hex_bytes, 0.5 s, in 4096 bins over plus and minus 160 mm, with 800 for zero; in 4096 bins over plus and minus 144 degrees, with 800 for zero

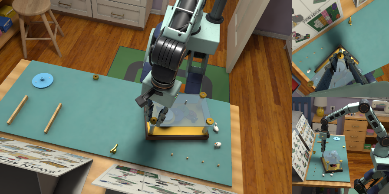R 85 640 411, 0 100 -1, -88 0 47, 24. Base. Camera 772, 7 79 61, 100 -9 0

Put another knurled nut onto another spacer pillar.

8027F38037FD7FAB8DFF8800800800
